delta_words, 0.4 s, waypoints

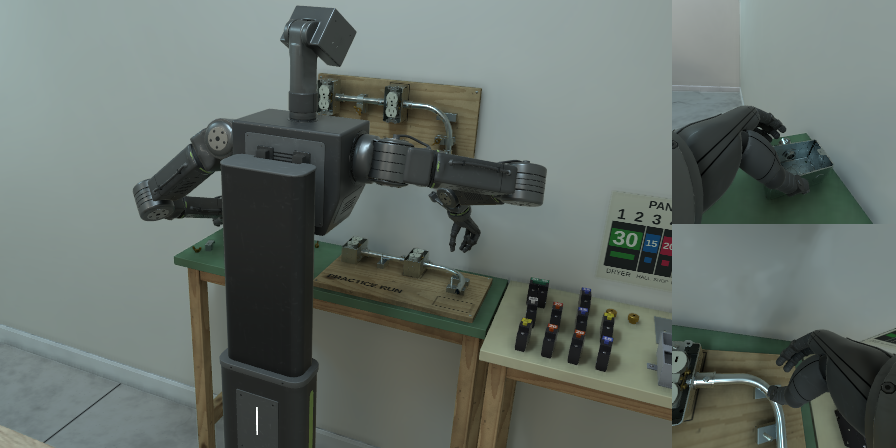R 374 717 1668, -19 98 -3, 84 18 51, 28, tips 12 19 104, 20 59 105, 5 59 105, -8 34 55, -18 33 50. L -325 770 1987, 36 62 70, 89 0 -46, 68, tips 12 1 104, 18 -80 105, 3 -79 105, -11 -80 102, -23 -79 90. Base. Camera 1717, 1 36 93, 100 -3 0

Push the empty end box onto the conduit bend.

R right 0t500500500i500500500m500500500r500500500l500500500 L down 28 near 1 close 1t500500500i500501500m500500500r500500500l500500500 B500500500
